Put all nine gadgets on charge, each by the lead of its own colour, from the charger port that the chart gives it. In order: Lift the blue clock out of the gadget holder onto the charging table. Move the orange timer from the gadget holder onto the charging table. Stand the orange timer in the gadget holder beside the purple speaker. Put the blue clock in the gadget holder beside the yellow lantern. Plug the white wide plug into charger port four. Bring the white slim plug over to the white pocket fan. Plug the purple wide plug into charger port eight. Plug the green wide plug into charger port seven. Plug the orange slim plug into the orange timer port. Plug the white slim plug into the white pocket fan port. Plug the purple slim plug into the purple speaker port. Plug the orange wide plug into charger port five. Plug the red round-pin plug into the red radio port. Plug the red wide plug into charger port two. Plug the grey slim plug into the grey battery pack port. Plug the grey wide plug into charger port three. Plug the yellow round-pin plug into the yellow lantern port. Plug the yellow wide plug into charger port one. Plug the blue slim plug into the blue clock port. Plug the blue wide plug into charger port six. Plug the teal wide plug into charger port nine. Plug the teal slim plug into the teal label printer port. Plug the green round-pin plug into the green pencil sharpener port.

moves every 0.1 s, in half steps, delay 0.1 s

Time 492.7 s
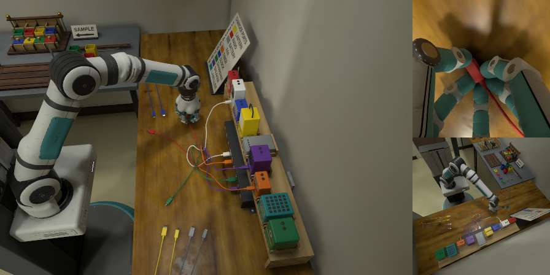C552 R483721457496599515524515404021t500471645i511496646m507510645r492510645l486496646e418610389

R498500496514500502500
R500500496512500504500
R498500496508500502500
R498500498t500501500
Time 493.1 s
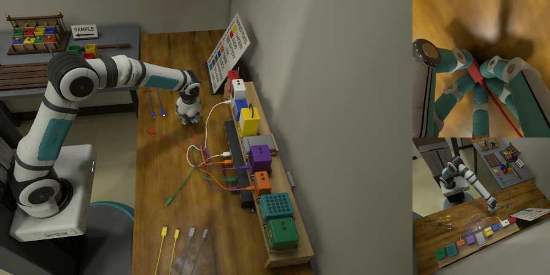C552 R483721457494597523524524406019t500471645i511496646m507509644r492510645l486496646e418609387

hold
hold
Ri495502498r501500500l504501498
Rt500499500i496502498m500501500l503501498
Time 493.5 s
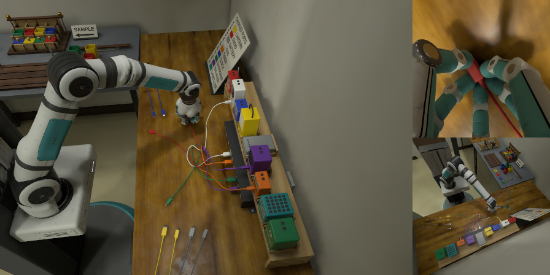C552 R483721457494597523524524406019t500472645i511496646m507509644r492510645l486496646e418609387

Rt500499501m500501501r500501501l503501499
R498502500i497501499l502501499
Rm500501501
hold
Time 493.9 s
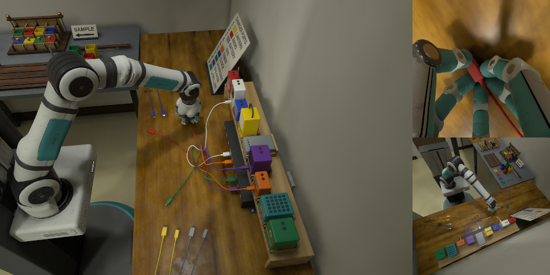C552 R483721457494597523524524406020t500471646i511496647m507510645r492510645l486496646e418609387

hold
Rt500503499i493503496m498498499r502498499l507502497
Rt500504499i492503496m498497499r503497499
Rm497497498r503497498l508502496
Ri491503495m497497498r503497498
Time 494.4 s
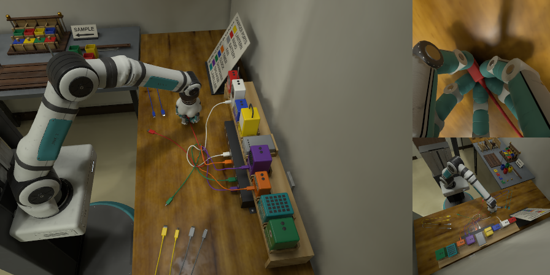C552 R483721457494597523524524406017t500474645i511496647m507509645r492509645l487496646e418609387

Rt500502499m497497498r503496498
hold
hold
R498502496508500502500t500499500i493503496m498498499r502498499l507502497
R498502496516500504500t500499501i494503497m499499500r502499500l506502498
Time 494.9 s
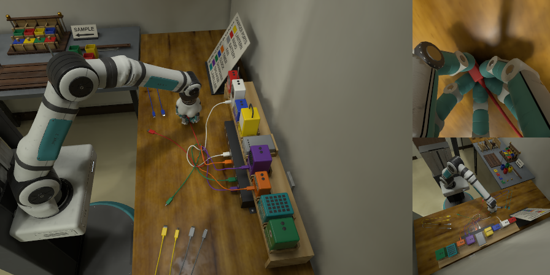C552 R483721457494597524524525406015t500475645i511496647m507509644r493509645l487496646e418608386

R498502494518500506500t500498501i495503498r501500500l505502498
R498502494518500504500m500501501l504502498
Ri495503498r500501501
hold
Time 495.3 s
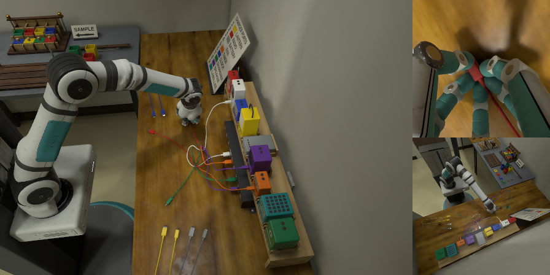C552 R483721456491593536522537410016t500473646i511495648m507508644r493508644l486495647e419608383

Rl504501498
hold
Rt500499500
hold
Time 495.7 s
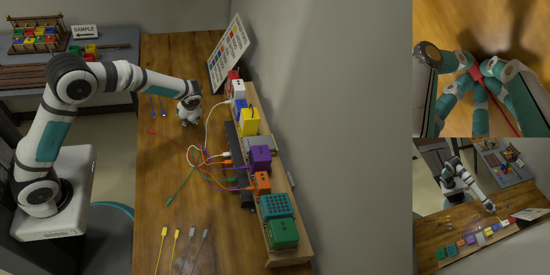C552 R483721456491593536522537410017t500473646i511495648m507508645r493508645l486495647e419608383

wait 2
Ri496502497m500502501
R498502498502498502500t500503499i491504495m498498499r503498499l508503496
R498502498504498502500t500505498i488505493m496496497r504495497l511504494
R498502498506500502500m496495497r505495497
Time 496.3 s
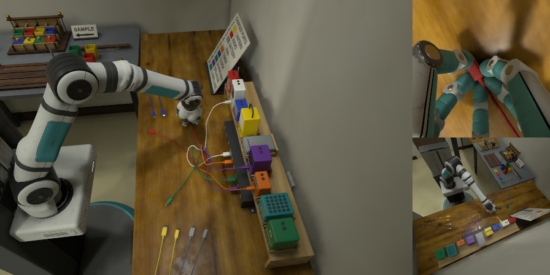C552 R483721456490592538523539411013t500476644i511495648m506507644r493507644l487495647e419608383

Rt500503499m496496497
R498500498504500500500r504496497
R498500498502500500500i488505493
Rl511504494
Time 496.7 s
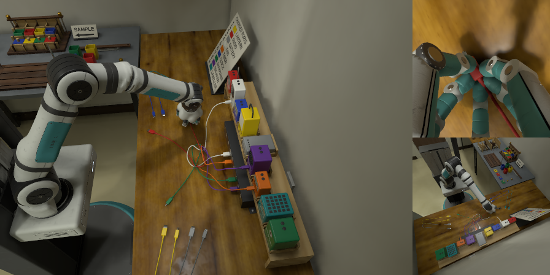C552 R483721456490591540522541412011t500478644i511495648m506507644r494507644l487495647e419608383

hold
Ri489505494m497497498r504497498l510504495
R498500498502500500500t500498501i491504495m498499499r502499499l508503496
R498500498504500500500i492504496m498500500r502500500l507503497
R498500498504500502500t500497501i493504496m499500500r501500500l506503497
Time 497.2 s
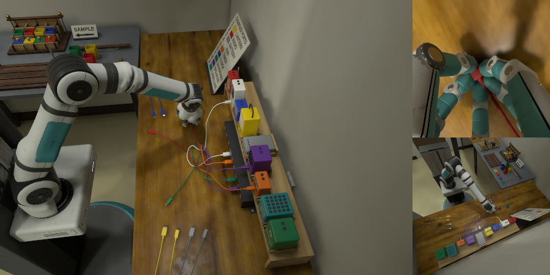C552 R483721456490591540522542412012t500477644i511495648m506507644r493507644l487495647e419608382

R498500498504500502500t500498502i494504497m499501501r501501501l505502498
Rt500498501i494503497
R498500498502500500500m500501501
Rm499501501
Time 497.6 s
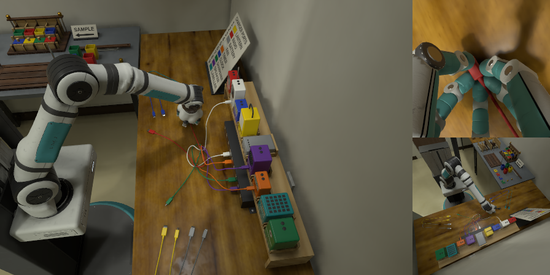C552 R483721456489590542522544413014t500474646i511495648m507507645r493507645l486495648e420608382

hold
Rr501501501
Rm500501501l505502498
hold
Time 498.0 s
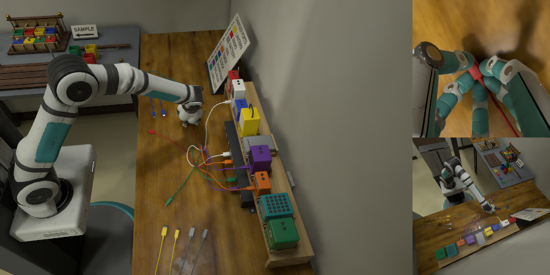C552 R483721456489590543522544413015t500474646i511495648m507507645r493507645l486495648e420608382

Ri494503497
hold
hold
Rr500502500
hold
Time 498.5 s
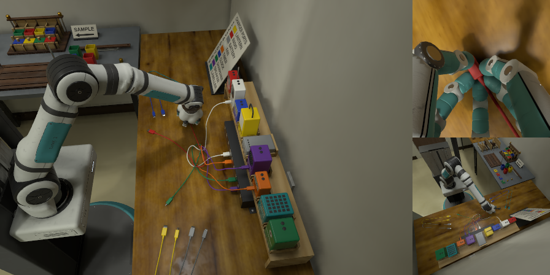C552 R483721456489590543522544413015t500474646i512495648m507507645r493507645l486495648e420608382

hold
hold
Rr501501501
hold
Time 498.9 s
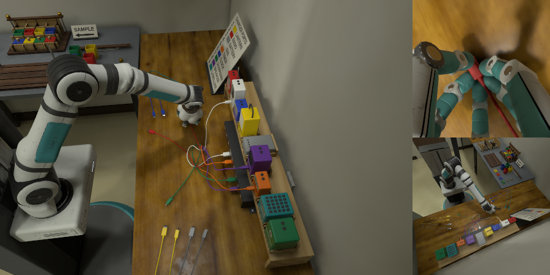C552 R483721456489590543522544413015t500474646i511495648m507507645r492508645l486495648e420608382

hold
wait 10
R496502502
R496504504
R496504506
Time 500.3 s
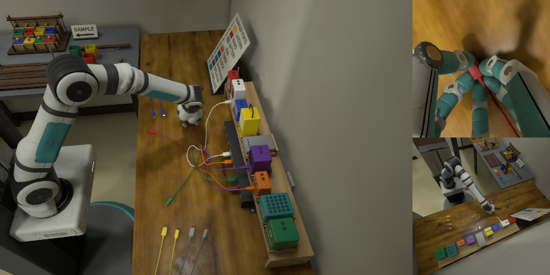C552 R483721456489590543522544413015t500474646i511495648m507507645r493508645l486495648e420608382

R496504506
R496504508
R494504506
R496504504
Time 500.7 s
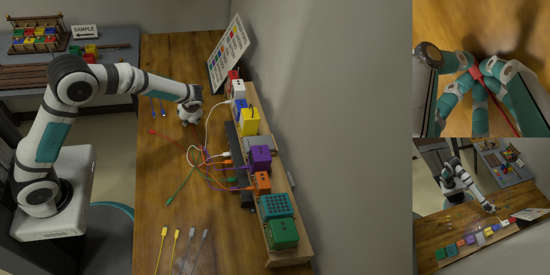C552 R483721458489590543522544413015t500474646i511495648m507507645r493508645l486495648e420608383

R496504502m499502500
hold
hold
hold
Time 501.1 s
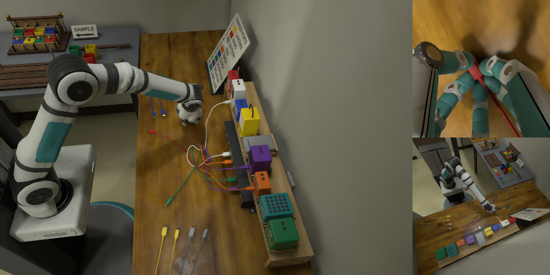C552 R483721458489590543522544413015t500474646i512495648m507507645r493508645l486495648e420608383

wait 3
R496502500i496503498m500502501r499502501l503501498
R496500500t500499501i503500499m503507502r496507502l497499499
Ri511498499m507512502r492512502l490497499
Ri513497499m508514502r491513502l488496499
